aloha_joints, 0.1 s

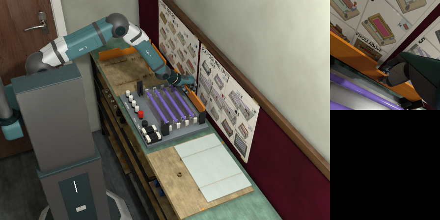R joints 91 65 87 -20 8, 67 -676 926, 8 -20 -98, -13 -97 19, 3, tips 15 38 124, 23 55 126, 6 58 125. Torso joints 811. Base. Camera -1279 74 2225, 66 -30 -68, -42 -91 0
[1.590, 1.139, 1.515, -0.351, 0.141, 0.03, 0.015, 0.038, 0.124, 0.023, 0.055, 0.126, 0.006, 0.058, 0.125, 0.811, 0.000, 0.000, 0.000]

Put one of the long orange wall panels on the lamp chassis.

[1.588, 1.159, 1.502, -0.358, 0.143, 0.00, 0.017, 0.054, 0.119, 0.022, 0.046, 0.122, 0.006, 0.053, 0.122, 0.811, 0.000, 0.000, 0.001]
